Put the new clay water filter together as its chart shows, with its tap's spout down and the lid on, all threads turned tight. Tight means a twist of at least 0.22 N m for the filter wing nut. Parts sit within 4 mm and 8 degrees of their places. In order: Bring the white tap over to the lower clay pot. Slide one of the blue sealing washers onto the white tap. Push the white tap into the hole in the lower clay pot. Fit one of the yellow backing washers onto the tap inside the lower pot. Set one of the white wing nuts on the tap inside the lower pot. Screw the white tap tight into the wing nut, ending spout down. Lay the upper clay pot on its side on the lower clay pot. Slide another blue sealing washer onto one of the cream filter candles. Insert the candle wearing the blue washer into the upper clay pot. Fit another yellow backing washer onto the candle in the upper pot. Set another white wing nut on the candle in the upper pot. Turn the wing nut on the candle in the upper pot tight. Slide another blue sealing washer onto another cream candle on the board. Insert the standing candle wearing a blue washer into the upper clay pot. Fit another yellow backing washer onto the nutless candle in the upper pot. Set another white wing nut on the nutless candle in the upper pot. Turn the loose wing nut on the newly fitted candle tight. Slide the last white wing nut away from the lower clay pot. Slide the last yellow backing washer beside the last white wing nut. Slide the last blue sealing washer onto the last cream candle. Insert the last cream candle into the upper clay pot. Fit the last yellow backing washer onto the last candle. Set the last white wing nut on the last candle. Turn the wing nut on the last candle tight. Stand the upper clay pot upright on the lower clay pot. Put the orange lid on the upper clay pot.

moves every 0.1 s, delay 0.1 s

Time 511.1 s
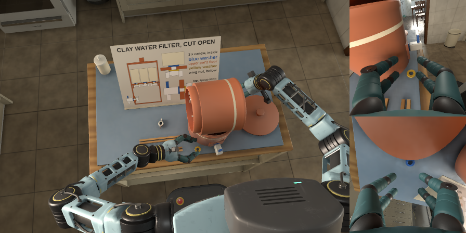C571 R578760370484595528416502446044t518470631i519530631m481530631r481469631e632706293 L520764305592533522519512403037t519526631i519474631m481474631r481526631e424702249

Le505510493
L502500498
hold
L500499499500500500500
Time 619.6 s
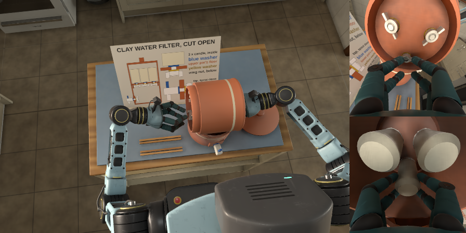C571 R545728332404524486488510599035t518475630i519525631m481524630r481476630e638713275 L507726326595531509520465409013t519515631i519485631m481485631r481515631e452728248

Ri505464482m505466484r505534484 L503505502461490472500i500501500
Ri505464482m505466484r505534484 L502504501457492478500
Ri505464482m505466484r505534483 L501501500454495485500m500501500r500499500
Ri505464482m505466484r505534483 L500501499451496490500
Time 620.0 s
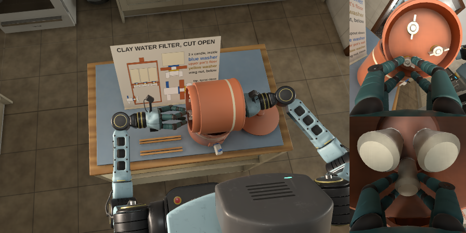C571 R545728332404524486488510599035t518475630i519525631m481524630r481476630e638713275 L508727327599505512512425435012t519514631i519486631m481486631r481514631e458731244

Ri505464482m505466484r505534483 L500500499450497492500
Ri505464482m505466484r505534484 L500500499449498493500
Ri505464482m505466484r505534484 L500499499449498493500
Ri505464482m505466484r505534483 L500499499452499494500
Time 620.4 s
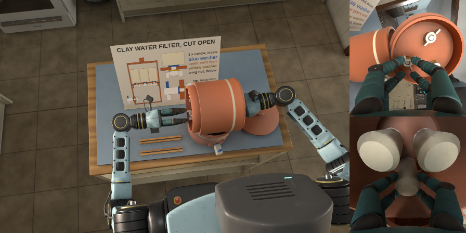C571 R545728332404524486488510599035t518475630i519525631m481524630r481476630e638713275 L509727327599503513505401486012t519514631i519486631m481486631r481513631e457731243

Ri505464482m505466484r505534483 L500499499460499495500e496499501
Ri505464482m505466484r505534483 L500500499470499496500
Ri505464482m505466484r505534484
Ri505464482m505466484r505534484
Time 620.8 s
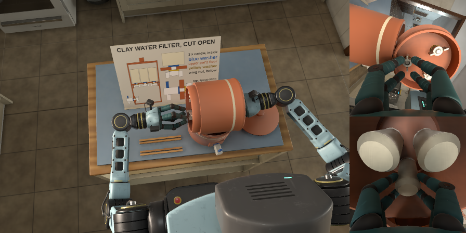C571 R545728332404524486488510599035t518475630i519525631m481524630r481476630e638713275 L509727327599503513499404529011t519514631i519486631m481486631r481513631e455730244

Ri505464482m505466484r505534483
Ri505464482m505466484r505534483
Ri505464482m505466484r505534483 L499499499500500500500
Ri505464482m505466484r505534484
Ri505464482m505466484r505534484 L500499499
Ri505464482m505466484r505534483 L504499499503500501500
Ri505464482m505466484r505534483 L509500500506500501500
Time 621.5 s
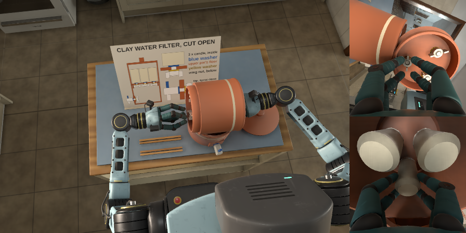C571 R545728332404524486488510599035t518475630i519525631m481524630r481476630e638713275 L508727327599503513499406533011t519514631i519486631m481486631r481513631e455730244

Ri505464482m505466484r505534483 L512500500507500501500
Ri505464482m505466484r505534483 L513500500506500501500
Ri505464482m505466484r505534483 L510500500522501503500
Ri505464482m505466484r505534483 L507499500543502506500
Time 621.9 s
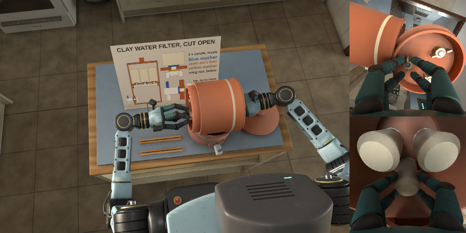C571 R545728332404524486488510599035t518475630i519525631m481524630r481476630e638713275 L512728328599503513500404527011t519514631i519486631m481486631r481513631e456731244

Ri505464482m505466484r505534483 L503499499563502508500
Ri505464482m505466484r505534483 L501500499573502509500
Ri505464482m505466484r505534483 L501500499576503510500i500501500
Ri505464482m505466484r505534483 L501500499577503510500
